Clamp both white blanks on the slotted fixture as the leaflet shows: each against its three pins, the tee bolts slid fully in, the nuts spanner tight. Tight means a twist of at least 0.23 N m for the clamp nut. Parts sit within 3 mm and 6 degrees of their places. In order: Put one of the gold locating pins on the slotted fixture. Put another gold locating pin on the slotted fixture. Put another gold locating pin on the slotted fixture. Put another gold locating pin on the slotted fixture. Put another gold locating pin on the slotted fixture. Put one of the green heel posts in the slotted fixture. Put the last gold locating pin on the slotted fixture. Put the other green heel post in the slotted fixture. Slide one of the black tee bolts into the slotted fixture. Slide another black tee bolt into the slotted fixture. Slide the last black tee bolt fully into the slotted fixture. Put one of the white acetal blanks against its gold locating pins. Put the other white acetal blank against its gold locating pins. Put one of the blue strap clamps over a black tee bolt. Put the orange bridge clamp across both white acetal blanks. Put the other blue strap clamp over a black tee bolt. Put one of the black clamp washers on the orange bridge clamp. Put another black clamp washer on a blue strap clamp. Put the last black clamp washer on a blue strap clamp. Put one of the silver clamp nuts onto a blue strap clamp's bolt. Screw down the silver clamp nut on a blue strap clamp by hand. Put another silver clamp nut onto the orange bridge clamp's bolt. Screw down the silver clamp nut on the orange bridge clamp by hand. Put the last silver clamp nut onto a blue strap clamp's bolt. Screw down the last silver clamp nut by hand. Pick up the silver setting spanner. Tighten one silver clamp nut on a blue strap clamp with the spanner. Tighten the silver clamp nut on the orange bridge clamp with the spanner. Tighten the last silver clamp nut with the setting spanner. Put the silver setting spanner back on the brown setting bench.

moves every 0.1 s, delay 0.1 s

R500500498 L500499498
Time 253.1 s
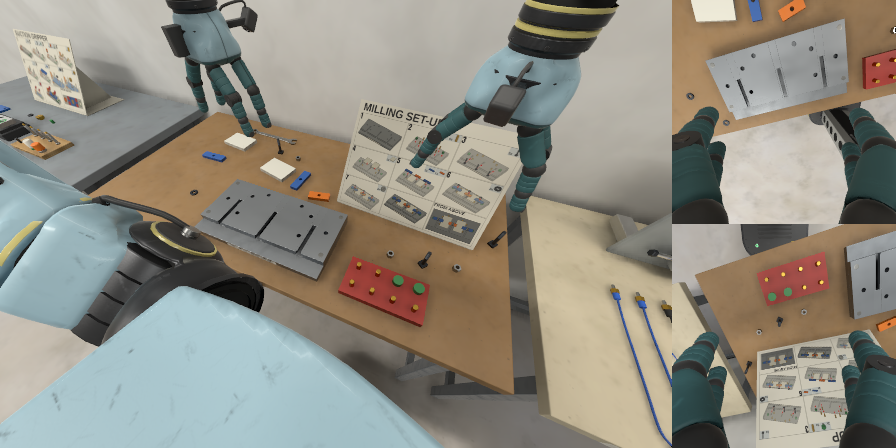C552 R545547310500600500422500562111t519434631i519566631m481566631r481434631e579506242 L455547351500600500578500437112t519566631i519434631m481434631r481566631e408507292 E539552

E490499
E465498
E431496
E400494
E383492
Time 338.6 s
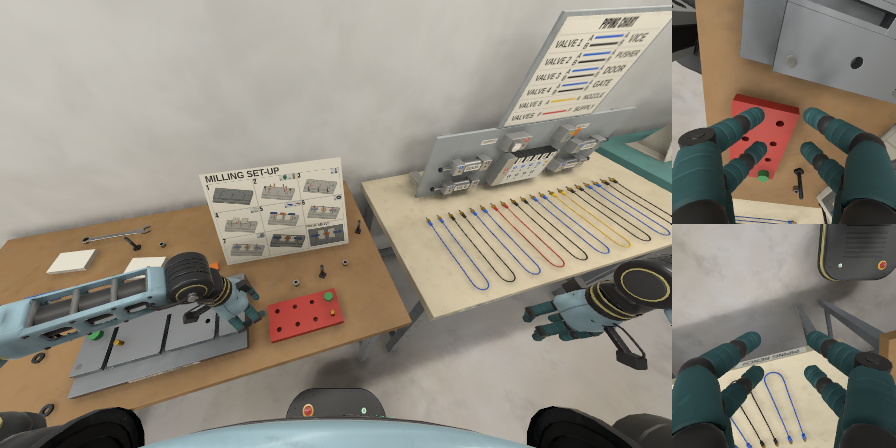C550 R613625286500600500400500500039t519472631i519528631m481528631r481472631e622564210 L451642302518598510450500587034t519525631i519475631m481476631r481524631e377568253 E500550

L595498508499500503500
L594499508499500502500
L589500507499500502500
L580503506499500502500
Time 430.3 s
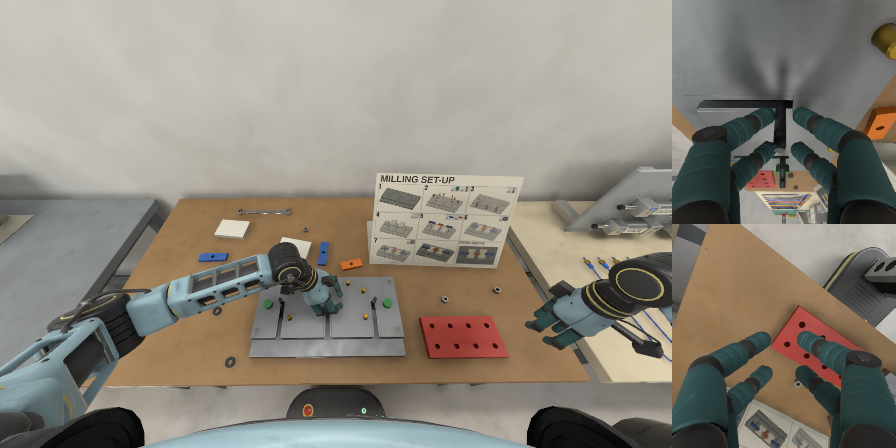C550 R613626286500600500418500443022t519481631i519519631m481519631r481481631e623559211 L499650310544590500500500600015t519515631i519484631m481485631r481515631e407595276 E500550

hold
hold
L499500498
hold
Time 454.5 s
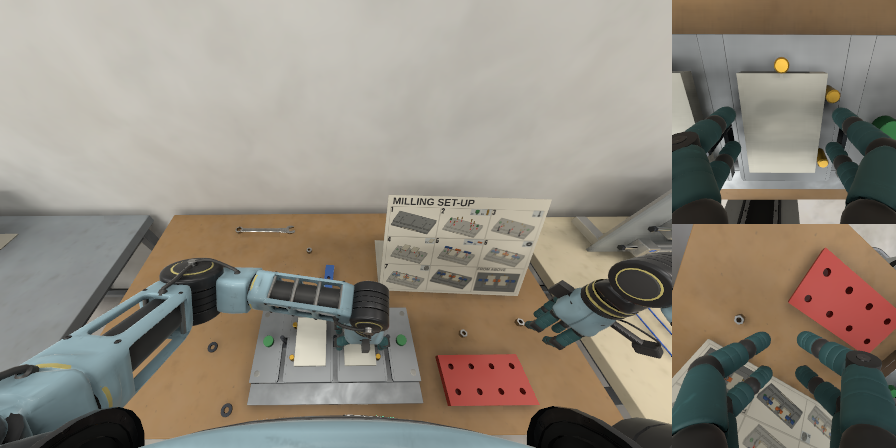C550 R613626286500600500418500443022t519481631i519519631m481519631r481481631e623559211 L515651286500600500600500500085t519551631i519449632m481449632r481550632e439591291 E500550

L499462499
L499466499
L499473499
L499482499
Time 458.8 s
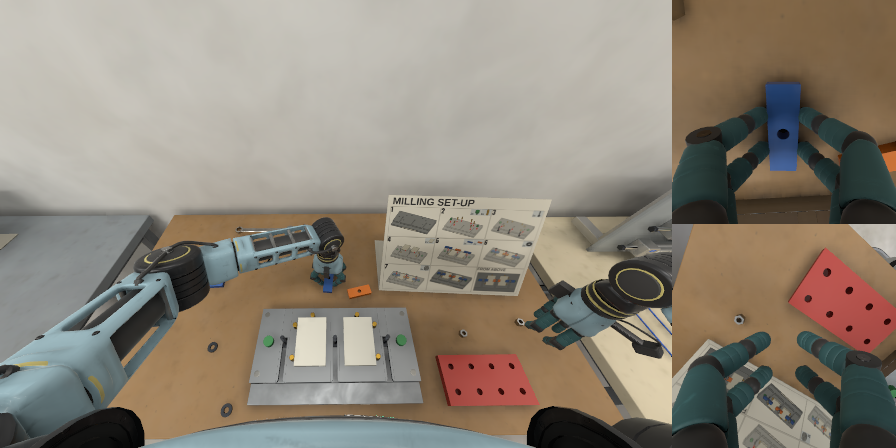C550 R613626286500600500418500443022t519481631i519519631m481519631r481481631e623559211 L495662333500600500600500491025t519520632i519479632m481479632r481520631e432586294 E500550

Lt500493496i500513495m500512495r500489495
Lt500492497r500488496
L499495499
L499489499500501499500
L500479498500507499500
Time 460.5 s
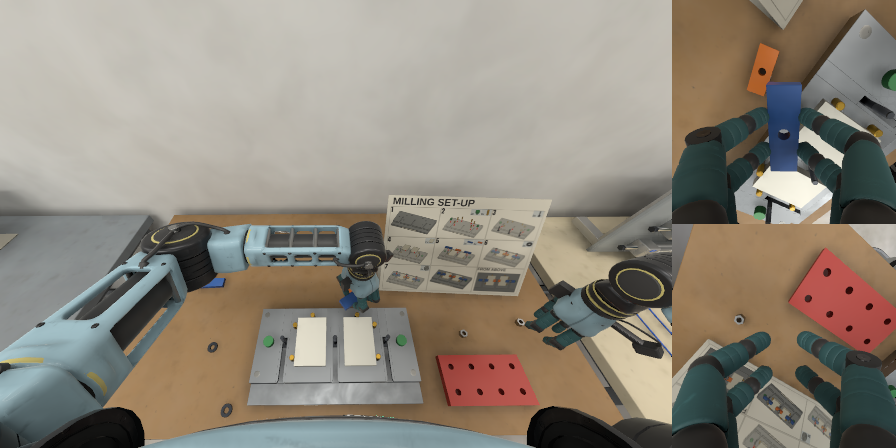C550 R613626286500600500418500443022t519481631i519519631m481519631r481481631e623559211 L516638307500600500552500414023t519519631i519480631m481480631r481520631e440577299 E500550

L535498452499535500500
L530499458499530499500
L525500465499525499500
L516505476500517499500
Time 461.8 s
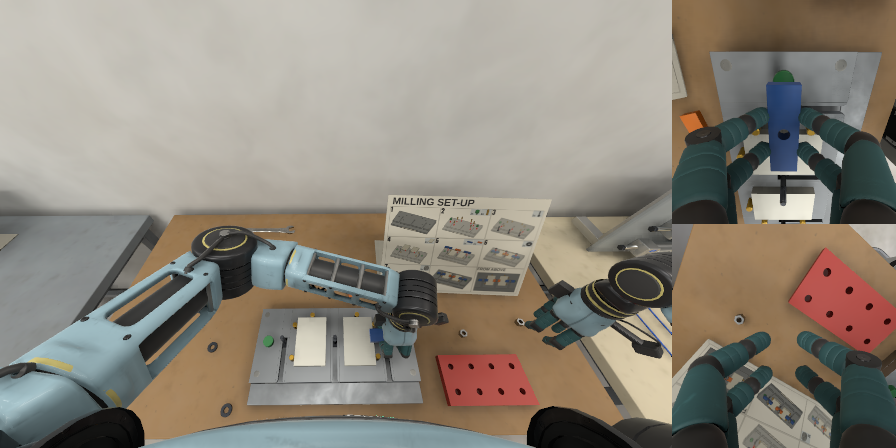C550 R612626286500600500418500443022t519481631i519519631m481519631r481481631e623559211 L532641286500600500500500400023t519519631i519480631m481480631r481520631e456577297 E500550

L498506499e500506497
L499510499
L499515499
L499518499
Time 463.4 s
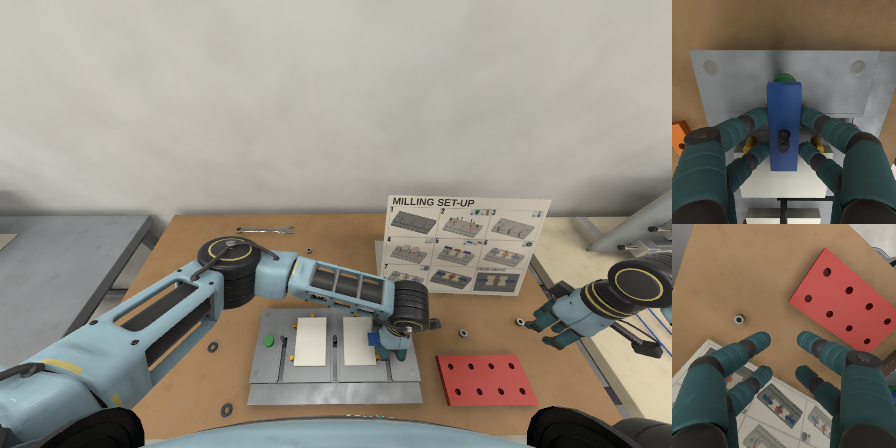C550 R612626286500600500418500443022t519481631i519519631m481519631r481481631e623559211 L532650286500600500500500400027t519522631i519478631m481479631r481522631e457582295 E500550

L499500499t500502500
Lt500501500m500499500
Li500499500m500499500r500501500
L499494499
L499484499t500501500
L497470503500499500500
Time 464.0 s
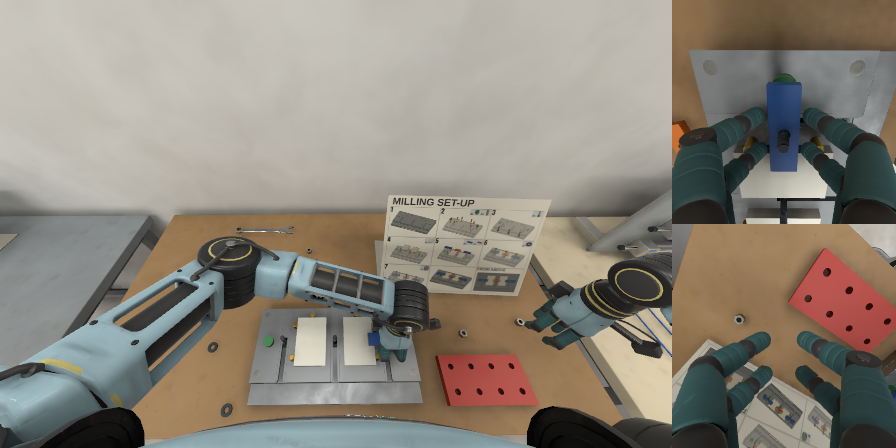C550 R612626286500600500418500443022t519481631i519519631m481519631r481481631e623559211 L532650286500600500500500400033t519524631i519475631m481476631r481525631e457582295 E500550

L494457511500497500500
L488455527500494500500
L480460549500492500500
L473476567500490501500e475486510
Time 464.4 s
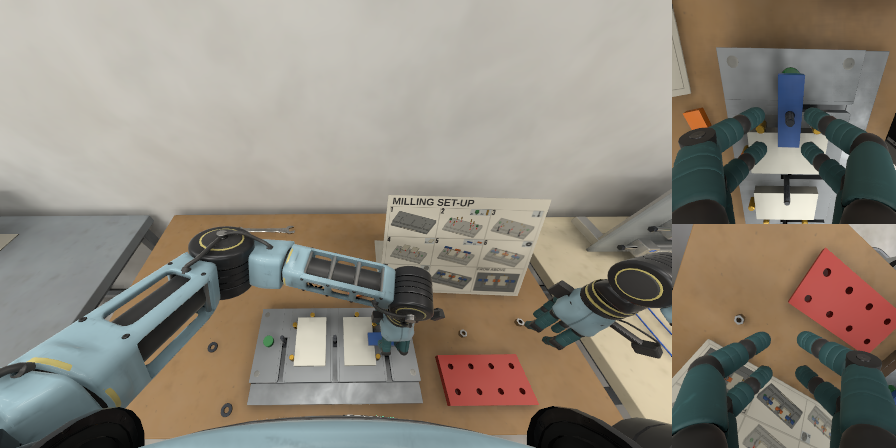C550 R612626286500600500418500443022t519481631i519519631m481519631r481481631e623559212 L531639289501600500502500400034t519525631i519475631m481476631r481525631e454577298 E500550

L469496579500489500500
L470518575500489500500
L475539562500490500500
L482551542501491500500
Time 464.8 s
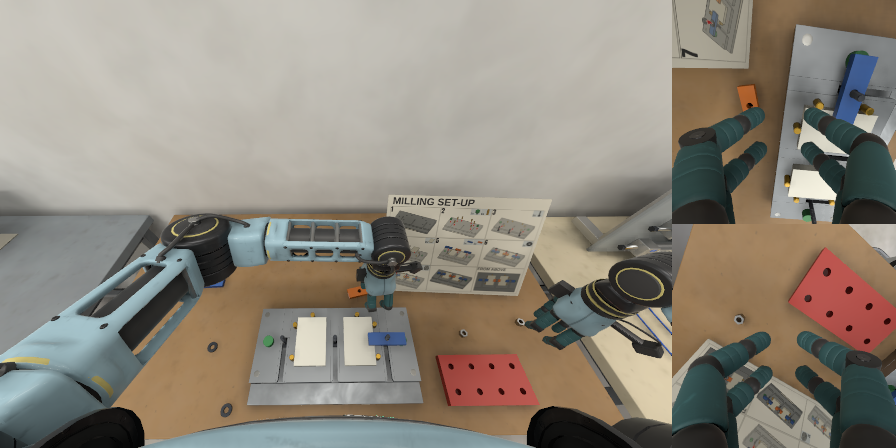C550 R612626286500600500418500443022t519481631i519519631m481519631r481481631e623559211 L523635310500600499513499401034t519525631i519475631m481476631r481525631e447573300 E500550

L489554524501493500500
L494546511501495500500
L496533504
L498521500
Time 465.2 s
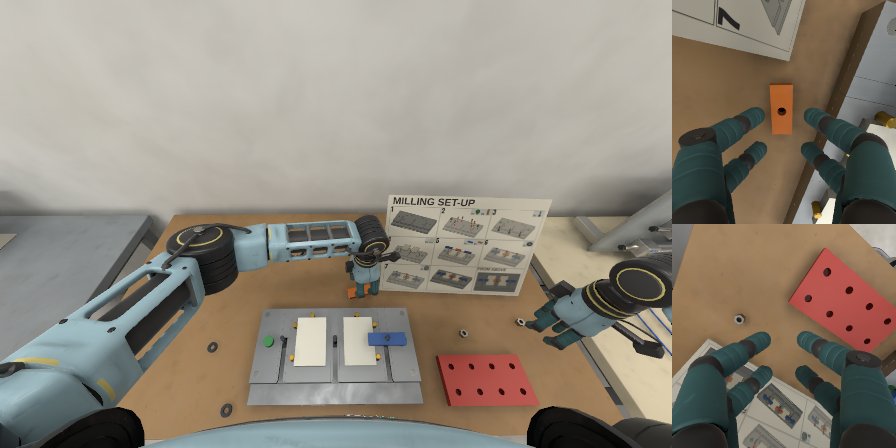C550 R613626286500600500418500443022t519481631i519519631m481519631r481481631e623559211 L518650322500600499522499402034t519525631i519475631m481476631r481525631e447578298 E500550

hold
hold
L499501499
hold
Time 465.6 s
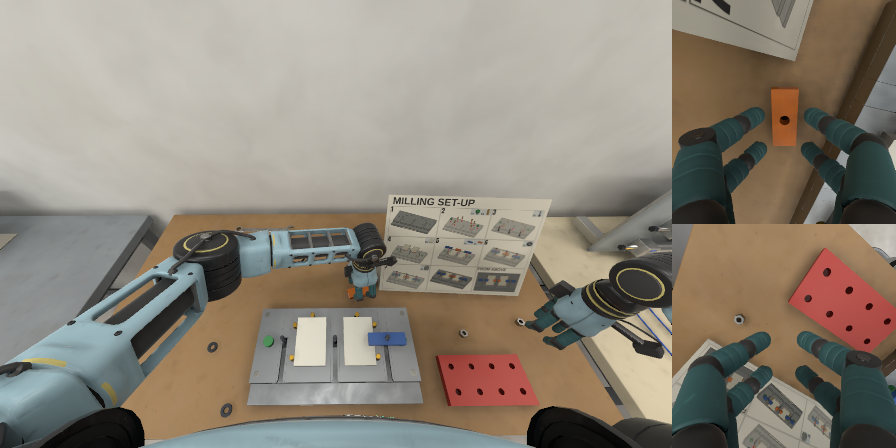C550 R613626286500600500418500443022t519481631i519519631m481519631r481481631e623559211 L518655322500600499523499403034t519525631i519475631m481476631r481525631e448580297 E500550

hold
L500507499t500503500i500496500m500496500r500504500
L500514498
L500519498i500497500
L500518498
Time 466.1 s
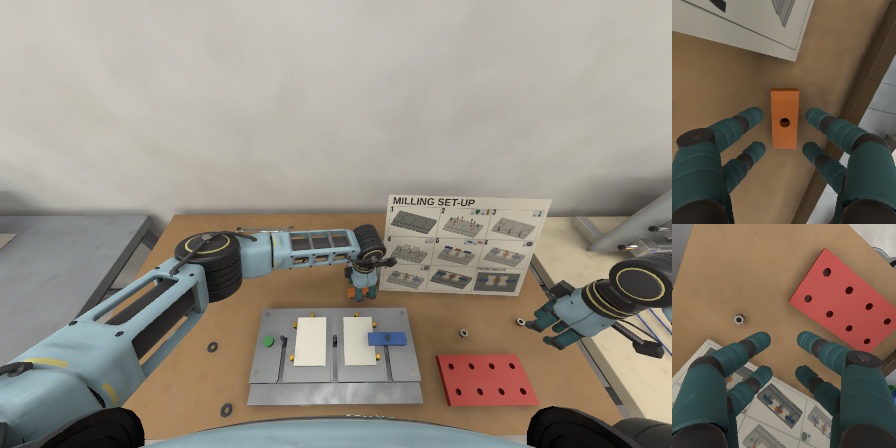C550 R613626286500600500418500443022t519481631i519519631m481519631r481481631e623559211 L518656322500600500523500403037t519527631i519474631m481474631r481526631e449581297 E500550

L499513499
hold
L499502499
hold
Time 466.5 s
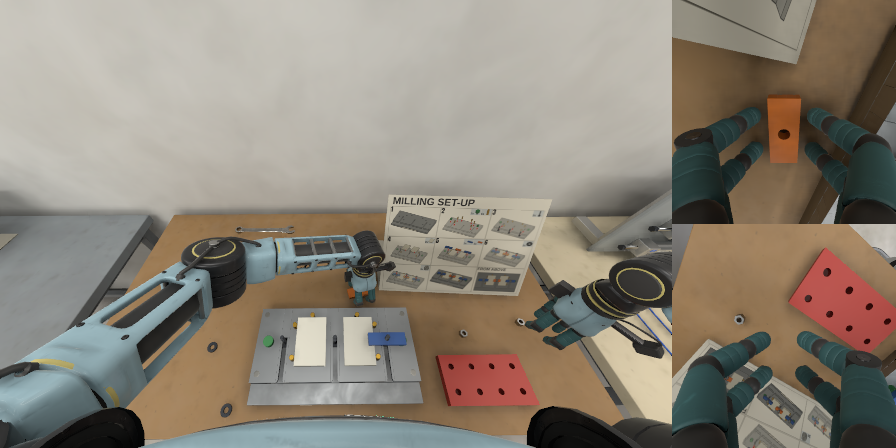C550 R612626286500600500418500443022t519481631i519519631m481519631r481481631e623559211 L518662322500600499523499403040t519528631i519472631m481472631r481528631e450583296 E500550

hold
Lt500489500i500512500m500511500r500489500
hold
Lt500489500i500512500m500511500r500488500
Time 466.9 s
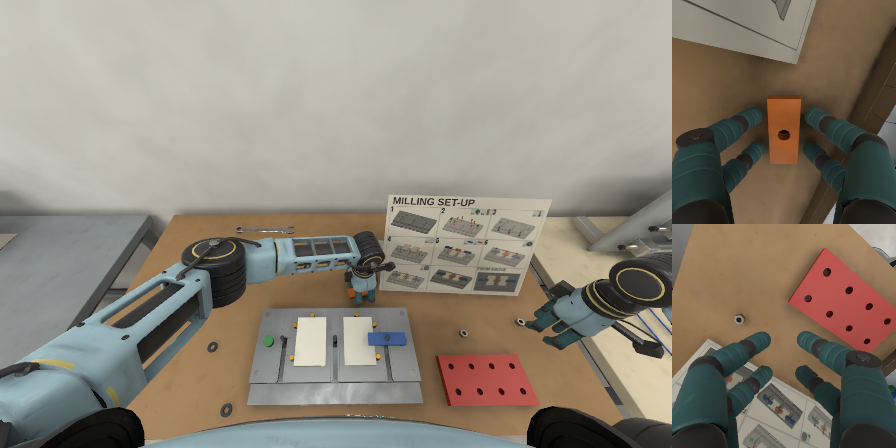C550 R613626286500600500418500443022t519481631i519519631m481519631r481481631e623559211 L518662322500600500523500403037t519526631i519473631m481474631r481527631e450583296 E500550

Lt500499499i500503499m500502499r500498499
Lt500497498i500507497m500506497r500494497
Lt500494497i500513495m500512496r500489496
L499497499m500511496
L499492499i500511497r500490497
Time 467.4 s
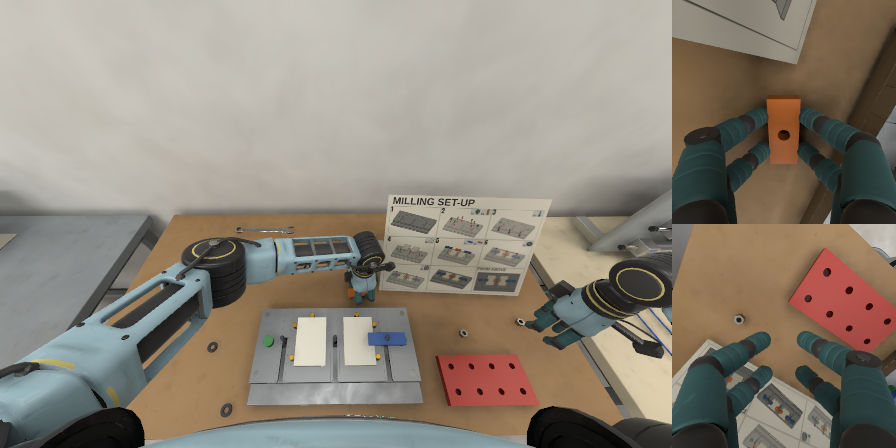C550 R613626286500600500418500443022t519481631i519519631m481519631r481481631e623559211 L518662322500600500523500403024t519520630i519480631m481480630r481520630e450583296 E500550

L499483498500501500500
L499473498500502500500
L497463494500504500500
L494454490500506500500
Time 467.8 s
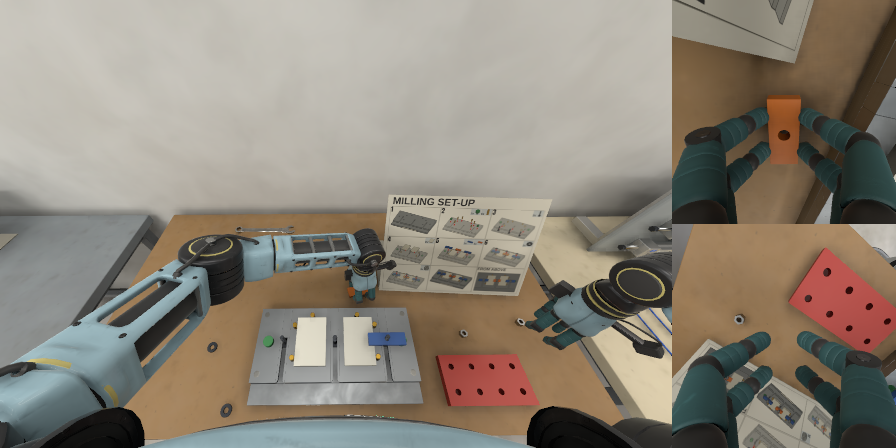C550 R612626286500600500418500443022t519481631i519519631m481519631r481481631e623559211 L518658322500600500522500402023t519520630i519480631m481480630r481520631e449581297 E500550

L489450479500507500500
L481451466500508500500e469485507
L474460452500508500500
L469472441500509500500
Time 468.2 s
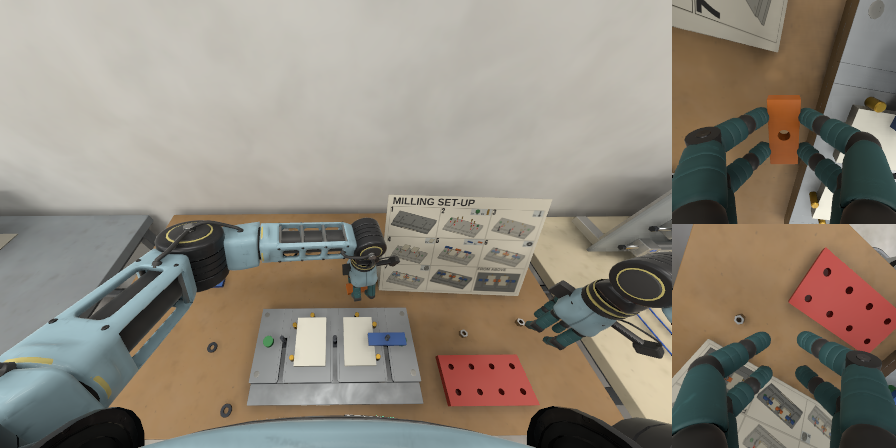C550 R612626286500600500418500443022t519481631i519519631m481519631r481481631e622559211 L516644317501600500515500401023t519520630i519480631m481480630r481520631e442576300 E500550

L467484437500509501500
L468493438499508501500
L471497445499507501500
L475499452498506501500
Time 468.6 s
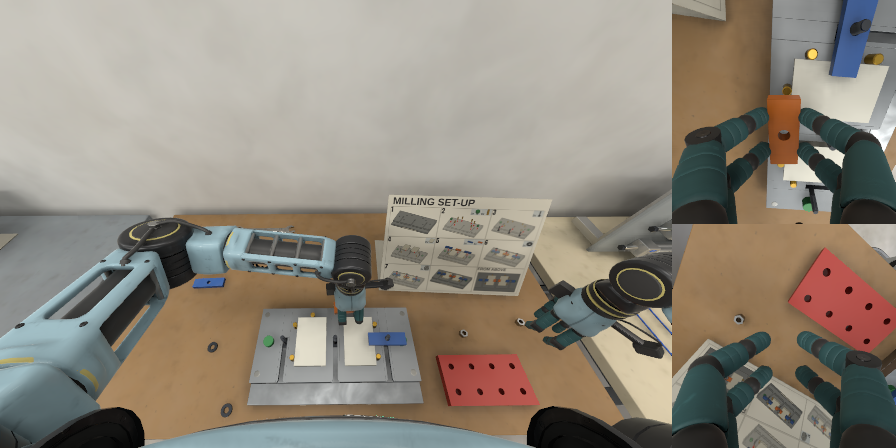C550 R613626286500600500418500443022t519481631i519519631m481519631r481481631e623559211 L507637299501600501506501400023t519520630i519480631m481480630r481520631e430575299 E500550

L481503464499505501500
L488509477
L494511488
hold
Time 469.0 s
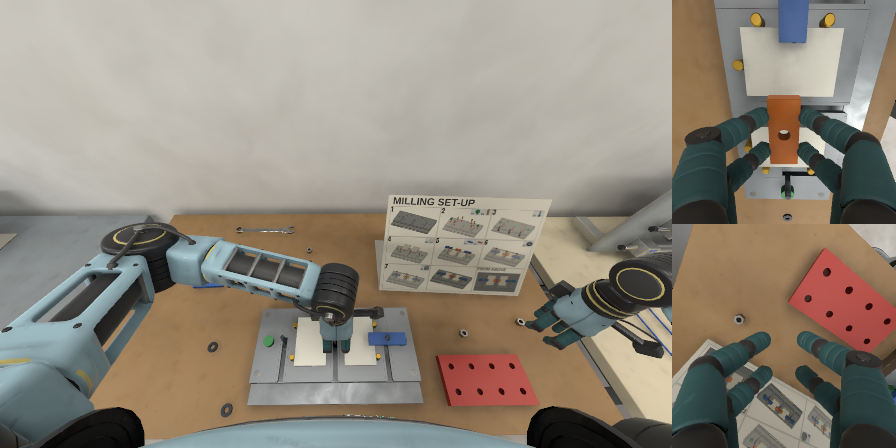C550 R613626286500600500418500443022t519481631i519519631m481519631r481481631e623559211 L500638287500600501500501400023t519520630i519480631m481480630r481520631e425576298 E500550

L498504498
hold
hold
hold
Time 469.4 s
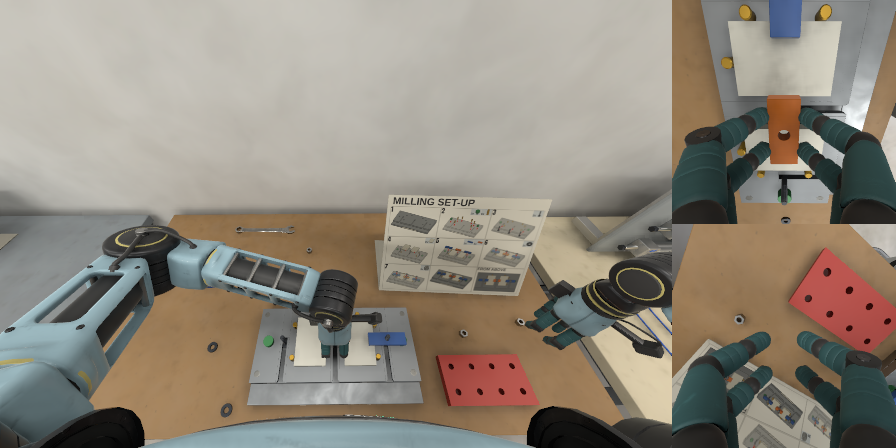C550 R613626286500600500418500443022t519481631i519519631m481519631r481481631e623559211 L500640286500600500500500400023t519520630i519480631m481480630r481520631e425577297 E500550

hold
L500501498
L500502498
L500504498
L499506498
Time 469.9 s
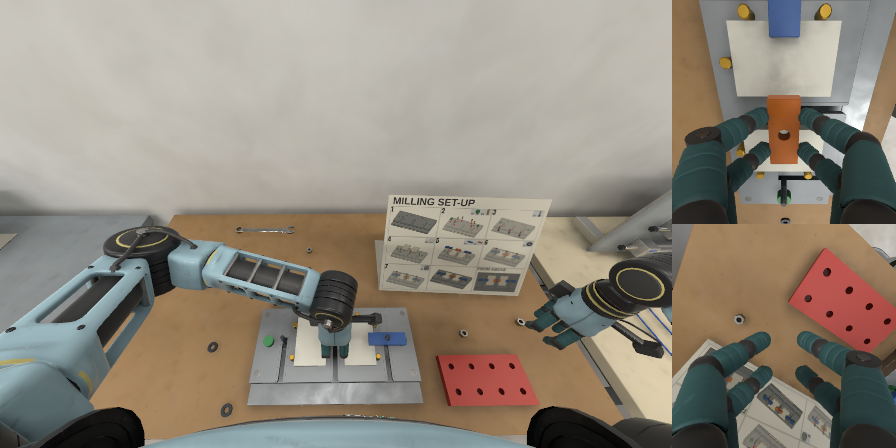C550 R613626286500600500418500443022t519481631i519519631m481519631r481481631e623559211 L500641286500600500500500400023t519520630i519480631m481480630r481520631e425577297 E500550

L499511499
L499515499
L499518499
L499518498
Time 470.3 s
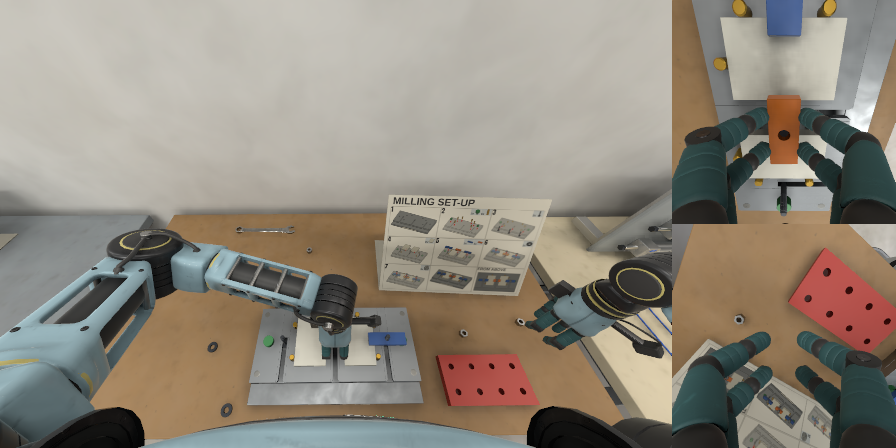C550 R613626286500600500418500443022t519481631i519519631m481519631r481481631e623559211 L500644286500600500500500400023t519520630i519480631m481480630r481520631e425578297 E500550

L499514499
L499510499
hold
hold
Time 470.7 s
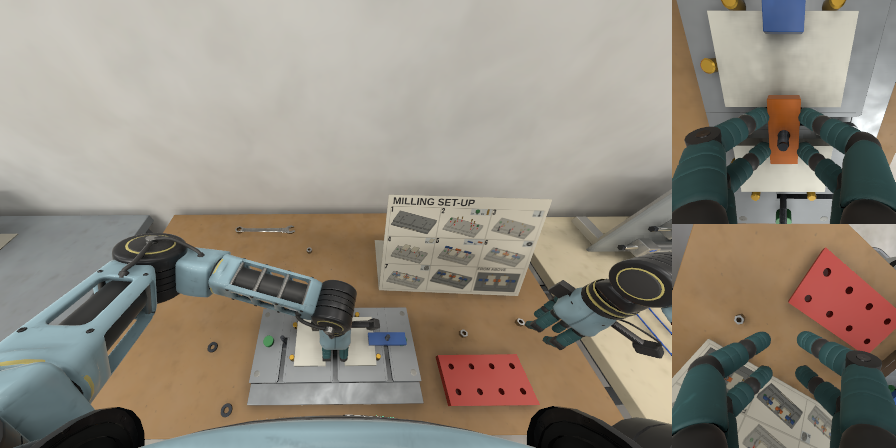C550 R613626286500600500418500443022t519481631i519519631m481519631r481481631e623559211 L500649285500600500500500400023t519520630i519480631m481480630r481520631e426580296 E500550

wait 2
Lt500495499i500508498m500507498r500492498
Lt500498499i500503499m500502499r500497499
Lt500501500i500499500m500499500r500501500
Lt500503500i500497500m500497500r500503500
Lt500503500r500503500
L499500499i500498500
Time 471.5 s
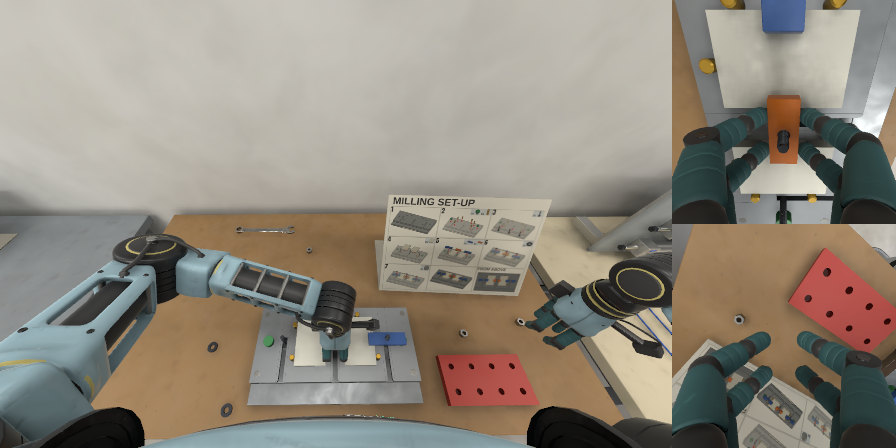C550 R613626286500600500418500443022t519481631i519519631m481519631r481481631e623559211 L500649285500600500500500400028t519522630i519478631m481478631r481522631e426580296 E500550

L499498499i500498500m500499500r500502500
L499489499t500501500m500498500
L498478499500498500500
L494467501500489500500t500501500i500499500r500501500
L486461505500477500500
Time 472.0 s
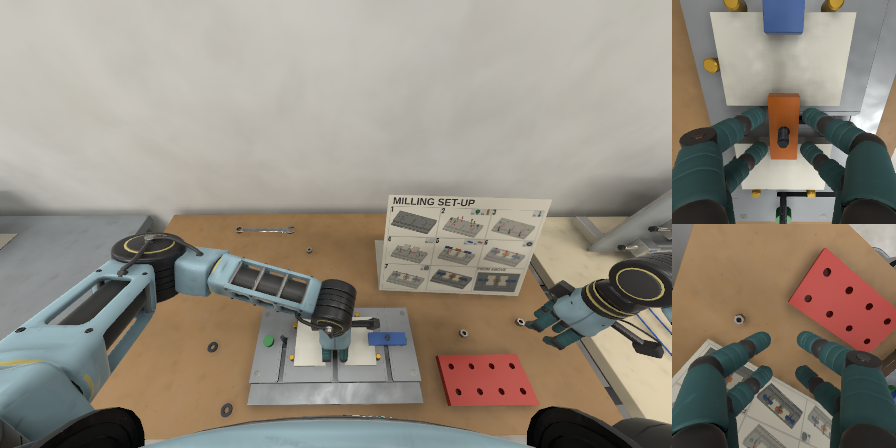C550 R613626286500600500418500443022t519481631i519519631m481519631r481481631e623559211 L500647285500600500500500400032t519524630i519476631m481476631r481524631e425579296 E500550

L468461513500462500500
L449466521500450500500
L432475529500441500500
L421485534500436500500
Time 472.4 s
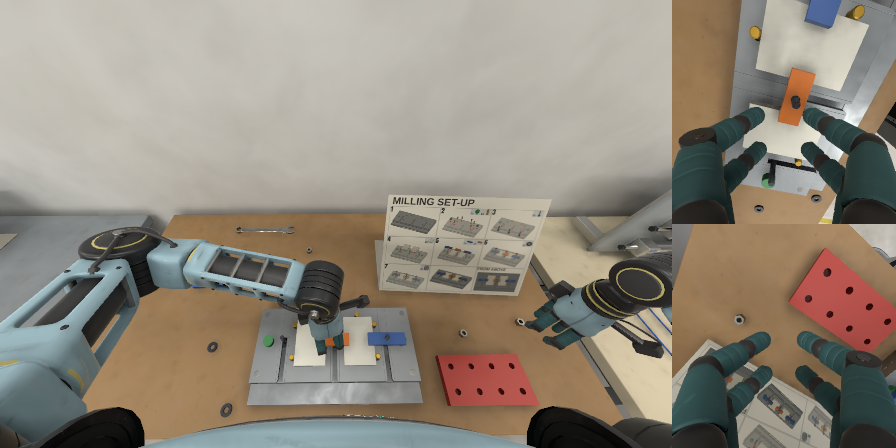C550 R612626286500600500418500443022t519481631i519519631m481519631r481481631e622559211 L493635289500600500532500405033t519524630i519475631m481475631r481525631e416575295 E500550

L416493536500433500500
L414497537500432501500
L413499536499432501500
L413500537500432501500
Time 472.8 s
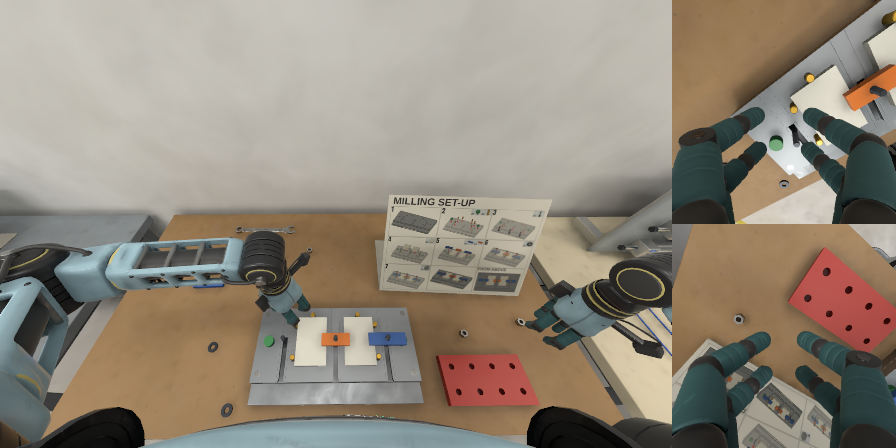C550 R613626286500600500418500443022t519481631i519519631m481519631r481481631e623559211 L472632298501600500580499440033t519524630i519475631m481475631r481525631e394570282 E500550

L413500537500432501500
L413501537500432501500
L413504537500432501500
L413508537500432501500
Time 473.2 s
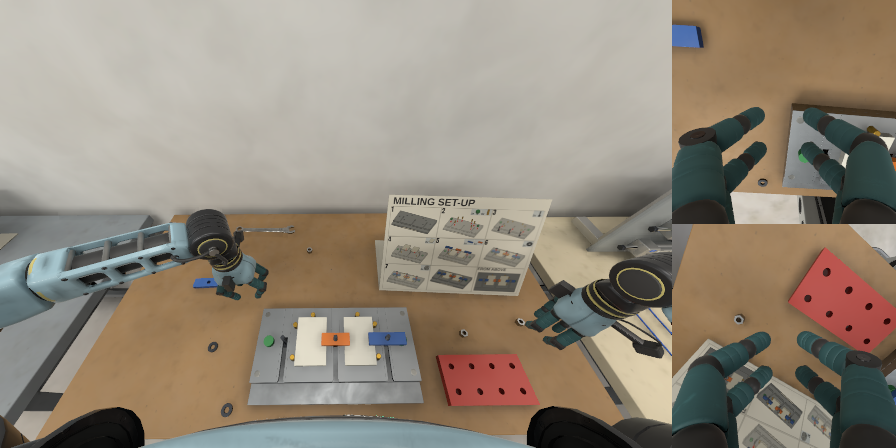C550 R613626286500600500418500443022t519481631i519519631m481519631r481481631e623559211 L446632310501600500600499509033t519524630i519475631m481475631r481525631e382565267 E500550

L415516536500432501500
L419524534501433501500
L430535529501437501500
L444543523501443501500
